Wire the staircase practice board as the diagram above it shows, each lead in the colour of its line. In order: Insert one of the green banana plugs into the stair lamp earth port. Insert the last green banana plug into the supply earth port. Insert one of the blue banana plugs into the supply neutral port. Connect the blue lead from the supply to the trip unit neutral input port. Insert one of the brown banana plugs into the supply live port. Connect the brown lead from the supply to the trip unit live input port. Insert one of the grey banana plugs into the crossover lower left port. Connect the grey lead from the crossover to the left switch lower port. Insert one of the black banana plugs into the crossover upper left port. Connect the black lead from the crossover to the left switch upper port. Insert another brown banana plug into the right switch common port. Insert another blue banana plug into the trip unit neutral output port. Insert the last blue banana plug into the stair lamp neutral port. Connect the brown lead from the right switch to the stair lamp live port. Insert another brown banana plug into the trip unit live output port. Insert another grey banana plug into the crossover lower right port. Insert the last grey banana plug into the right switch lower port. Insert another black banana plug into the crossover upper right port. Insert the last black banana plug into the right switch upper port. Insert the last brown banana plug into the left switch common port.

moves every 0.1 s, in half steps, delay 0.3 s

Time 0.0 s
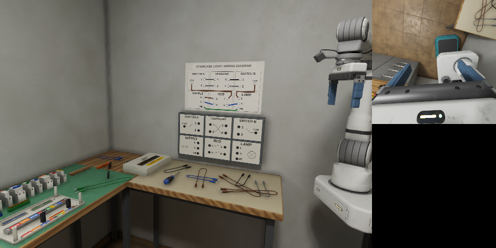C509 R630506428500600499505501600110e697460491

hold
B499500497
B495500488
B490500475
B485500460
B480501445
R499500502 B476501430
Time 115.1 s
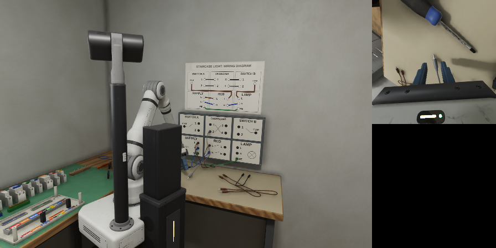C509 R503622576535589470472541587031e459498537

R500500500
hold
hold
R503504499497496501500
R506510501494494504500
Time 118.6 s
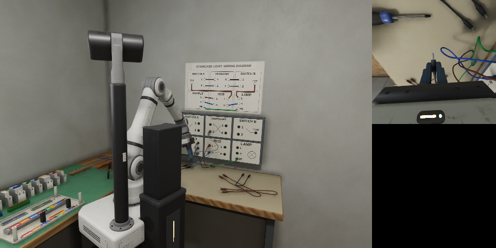C509 R511603589529595490537498593010e459493527

R509436548546574515500
R509436546544572518500
R509438548543572522500
R509438548541572526500
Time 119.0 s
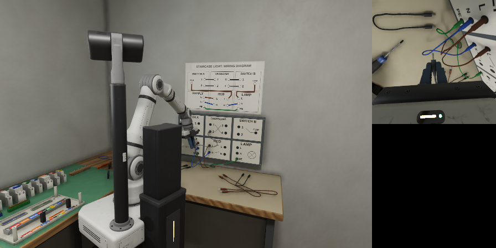C509 R513589600524597510581475553010e458491522

R513446548535564525500
R513456548529552522500
R513476548520534518500
R514490542513520510500
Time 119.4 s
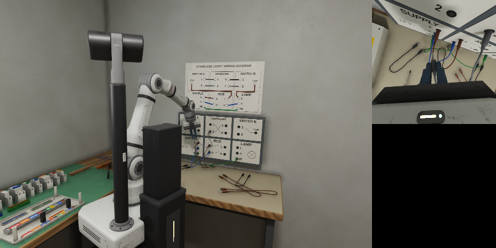C509 R515575610518594529598483494010e458490518

R513500530
R507502519502502501500
hold
R501502503
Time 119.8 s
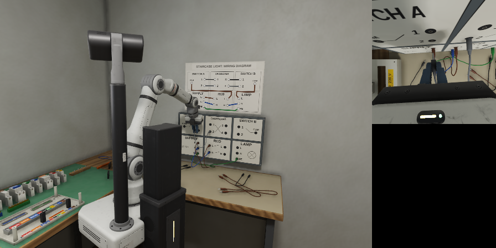C509 R518569620516591539593499464010e460491521

R500500500
hold
hold
R501500503
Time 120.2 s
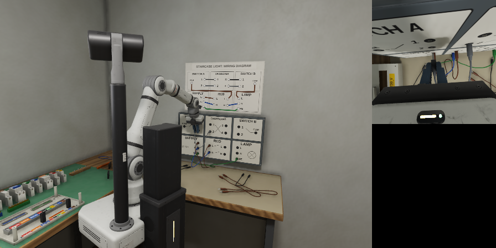C509 R519569623516590540593500463010e461492523

R503500508
R505500513
R505500518501498498500
R505500518
R506500516
R507500519
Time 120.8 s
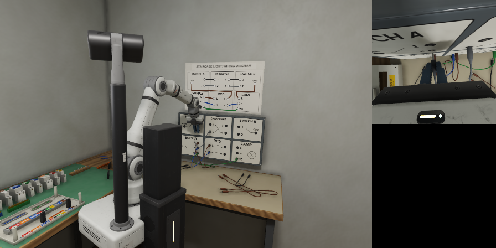C509 R520569625516590540593500463010e462493525

R509502519
R509502519
R508502521
R510502522
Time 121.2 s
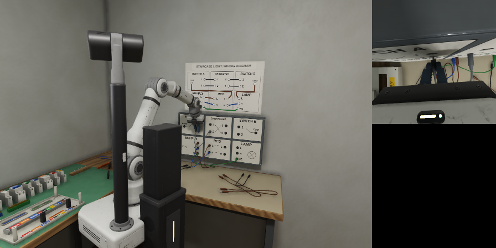C509 R521569628516590540593500464010e463495528

R509502519
R508502521
hold
hold
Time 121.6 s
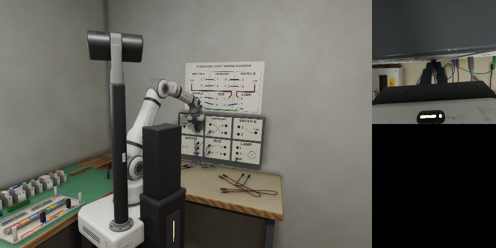C509 R521569630515591539593500464010e465496530

R505502509
R500502500504500500512
R499502497
hold
hold
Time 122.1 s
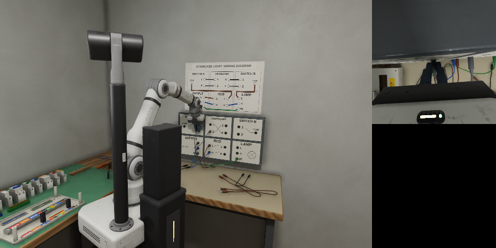C509 R521569630515591540593500464010e465496530

hold
hold
R498492495500500500509
R500480491
R507460481500502500500
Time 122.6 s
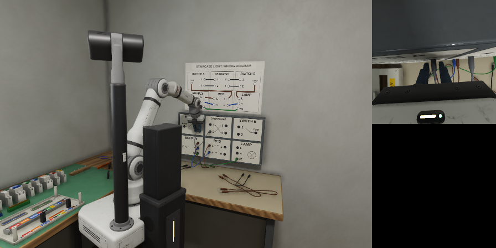C509 R521570629515590540593500464022e464495529

R518444471498504499500
R536428461497504501500
R551424456496504500500
R568446452495506502500
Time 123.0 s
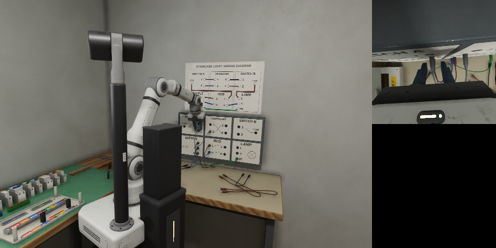C509 R522564626516590540593500463031e463494526

R577476452495506502500
R587516454493504501500
R593548457493502501500
R595568458495502502500
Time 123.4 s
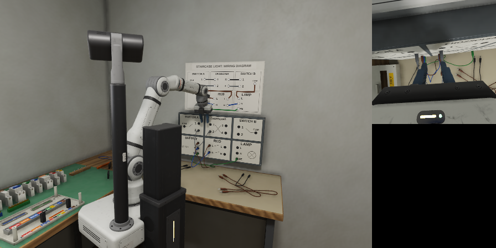C509 R535550616516592537592500460031e466493522

R595574458495502502500
R593578457495502502500
R590582458
R585588460501504498500
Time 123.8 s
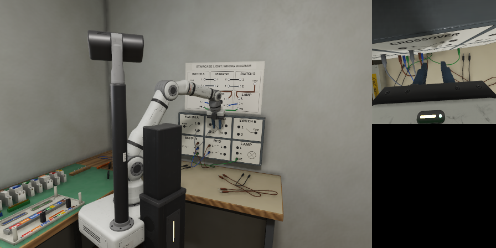C509 R555561607515593532591499458031e476498524

R578592459503506497500
R575594462504506495500
R577594463506506496500
R575596462506506496500
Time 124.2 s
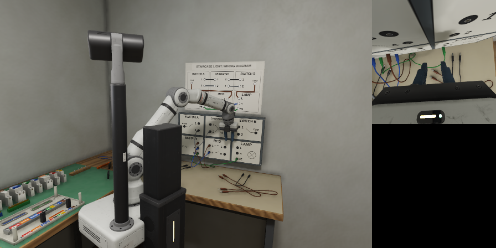C509 R575580598516594531590499456031e490506526

R575596462506504496500
R569592466505504498500
R560588470505504498500
R542578480503504497500
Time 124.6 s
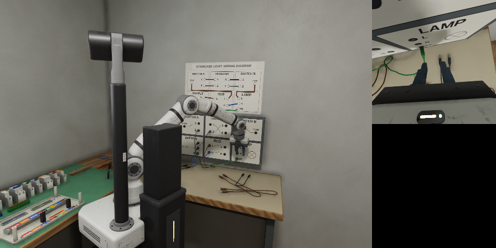C509 R591601590519592534588499453031e502515525

R526562488
R512542492501502498500
R503524497
R500510500
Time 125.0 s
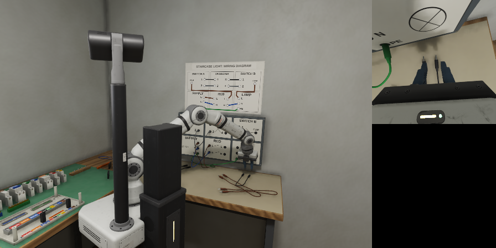C509 R603619584521591537587500450031e513528525

hold
hold
hold
R497504501
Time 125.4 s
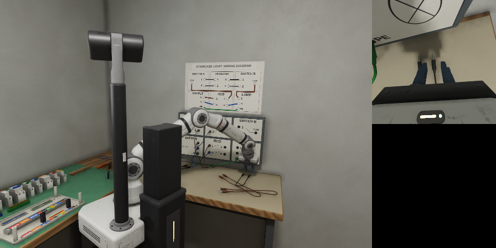C509 R604624584522590537587500450031e516531525

R497510501
R499518502499500502500
R499524502
R499526502
R500522500500502500500
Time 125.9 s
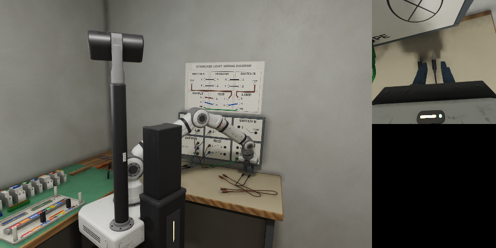C509 R604625584522590537587500450031e516531525

R500518500
R498512499
hold
R500500500
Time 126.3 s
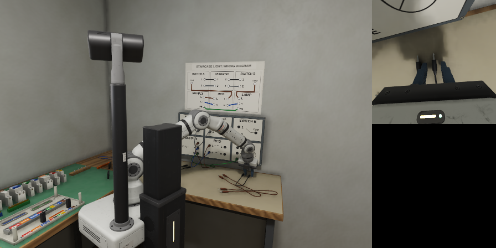C509 R604631584521591536586500449031e517534526

hold
R500500500500500500469
hold
hold
hold
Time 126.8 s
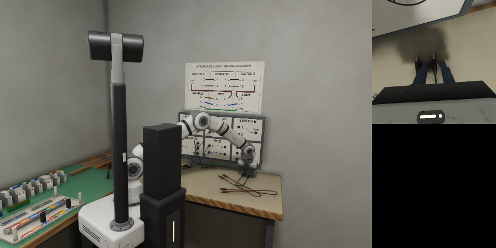C509 R604632584521591536586500449031e518535526

hold
hold
hold
hold
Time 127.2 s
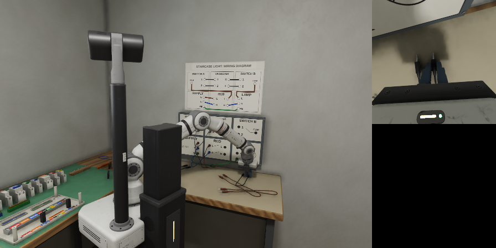C509 R604632584521591536586500449011e518535526

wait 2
R500496500
R500490500
R500478496
R498468490
R494456480
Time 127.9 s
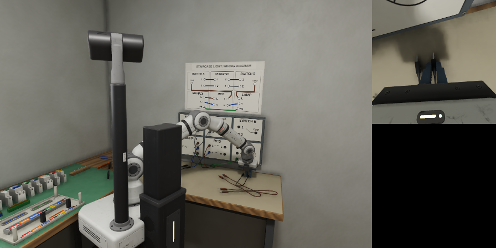C509 R604632584521591536586500449010e517534526

R492444470500502500500
R489432457500504500500
R486424445499506502500
R483416433499508502500
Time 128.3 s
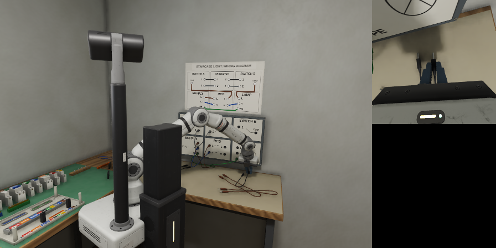C509 R603624581521591536586500449010e516530524

R480412425498508499500
R479412417498506499500
R479412417500506500500
R479412417499508502500
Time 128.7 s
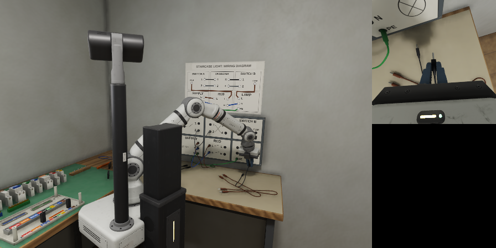C509 R600607568523591535583500445010e509517516

R481410418499508502500
R481406427500508500500
R479404440501508498500
R477400454502508496500
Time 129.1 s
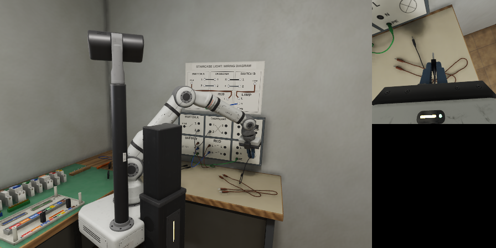C509 R595587549525591534580500440010e497504506

R478394468502510496500
R480388482501510494500
R480386495502508492500
R480382506503508493500
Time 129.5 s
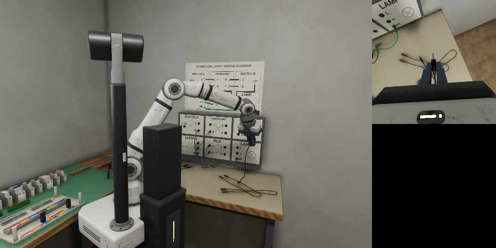C509 R591565537529590533576499435010e486496498

R481380513503508493500
R478382519503508493500
R476390524503506493500
R470408532
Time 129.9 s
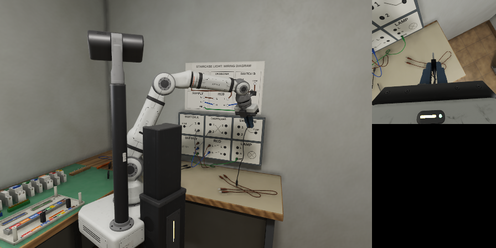C509 R586540536536587532571496430010e475490496

R462428544
R456450557498496504500
R448472564497492507500
R444504573496486509500
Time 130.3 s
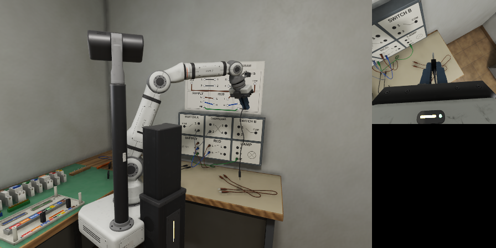C509 R580517542541585533569495428010e469488497

R442530577495482511500
R441552576495478511500
R443566575498476510500
R447574572499476506500
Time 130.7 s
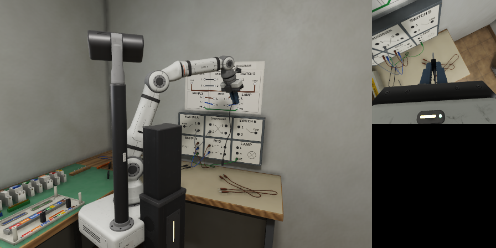C509 R568514557534588533574496433010e467488500

R449576571498478504500
R449576576499480502500
R452574579500482500500
R452566584500484500500
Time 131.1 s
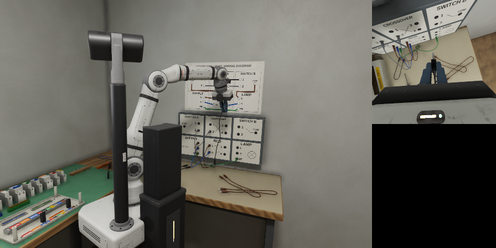C509 R556529573523591535585499447010e464488503

R452558588502488501500
R459550589502492501500
R468542582500492500500
R478534571
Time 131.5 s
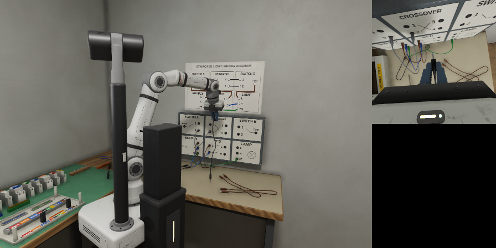C509 R545544591518591537591499458010e463488508

R486526559500496500500
R492518545
R498512532
R502506519
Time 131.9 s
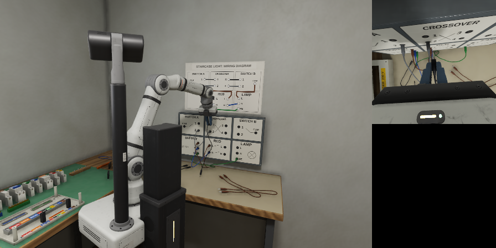C509 R539553608516591538593500462010e466491517

R502504510
R502500505
hold
hold
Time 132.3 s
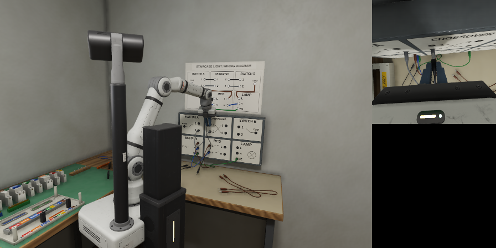C509 R538556614516591538593500463010e468494522

hold
R501500503500498500500
R503500508
R505502513502498501500
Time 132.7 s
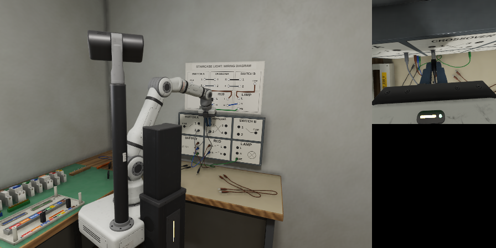C509 R539556615516591538593500463010e468494522

R506502516
R508500517
R508500517
R506500516
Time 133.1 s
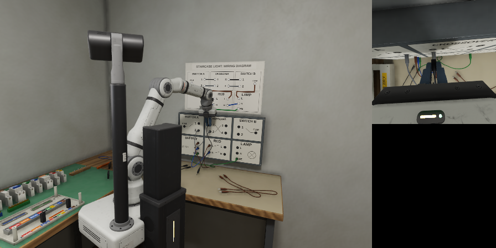C509 R539556617515591539594500465010e469495523

R509500519
R508500521
R510500522
R510500522
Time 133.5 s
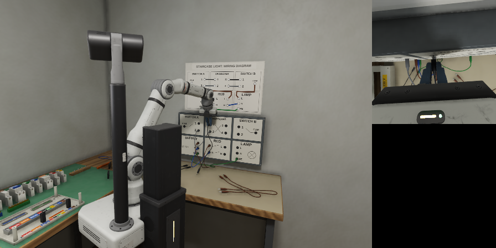C509 R540556620514591539594500465010e471496526

R511500525
hold
hold
R505500509
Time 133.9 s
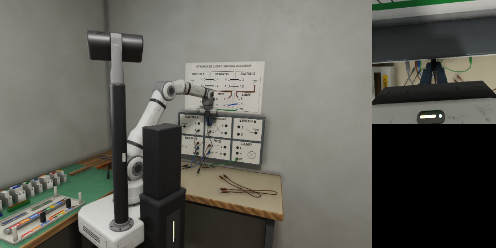C509 R541556622514592537594500465010e473498529

R502502501503500497512
R501502498503500497500
hold
hold
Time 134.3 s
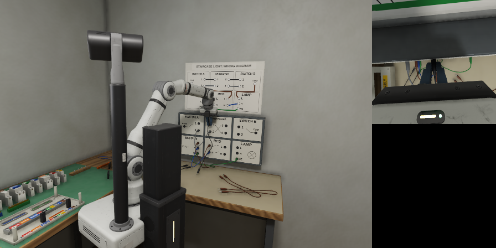C509 R541556622514591538594500465010e473498529

R500498500
hold
R498498499500500500509
R498492495
